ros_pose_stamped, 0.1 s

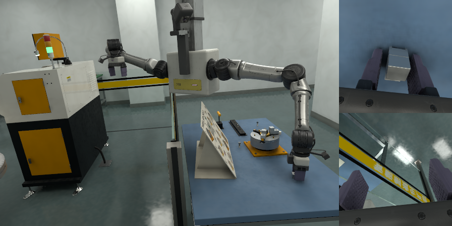R 364 -325 463, 0 0 -100, 0 -100 0, 94. L 303 684 16, 0 0 -100, 96 29 0, 40. Base. Camera 1323 770 628, -76 -57 -30, -58 81 -9
right_pose: {position: {x: 0.3644, y: -0.3246, z: 0.4633}, orientation: {x: 1.000, y: 0.000, z: 0.000, w: 0.000}}
right_gripper: {position: 0.0940}
left_pose: {position: {x: 0.3035, y: 0.6845, z: 0.0165}, orientation: {x: 0.595, y: 0.803, z: -0.002, w: 0.001}}
left_gripper: {position: 0.0399}
base: {forward: 0.0000, left: 0.0000, turn_left: 0.000}

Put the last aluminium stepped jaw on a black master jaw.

left_pose: {position: {x: 0.3034, y: 0.6847, z: 0.0176}, orientation: {x: 0.595, y: 0.804, z: -0.001, w: 0.000}}
left_gripper: {position: 0.0000}
